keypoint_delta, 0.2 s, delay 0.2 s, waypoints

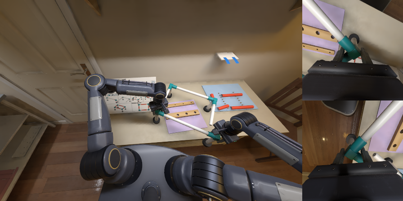R 393 625 181, 0 100 1, -32 0 95, 50. L 46 618 347, 1 100 0, -94 1 -34, 50. Base. Camera 780, 0 81 59, 100 0 0

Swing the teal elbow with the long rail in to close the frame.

R480498512497499505503501487 L500506500509500503491500497 B500500500
